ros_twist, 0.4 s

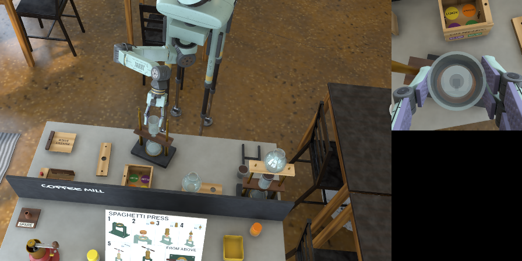R 746 24 278, 49 5 -87, 9 -100 -1, 54. Base. Camera 1743 442 1730, -57 -12 -81, -32 95 8

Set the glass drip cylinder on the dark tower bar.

twist: {linear: {x: 0.008, y: 0.000, z: -0.079}, angular: {x: 0.00, y: 0.01, z: 0.00}}
gripper: {position: 0.044}
cmd_vel: {linear: {x: 0.000, y: 0.000}, angular: {z: 0.000}}
